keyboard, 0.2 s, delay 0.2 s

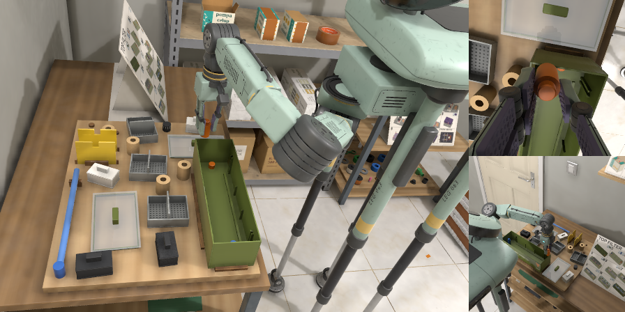R 25 608 856, -2 100 0, 94 2 34, 25. Base. Camera 779, 10 63 77, 99 -16 0

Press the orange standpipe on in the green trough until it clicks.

> d5 f3 s2 x25
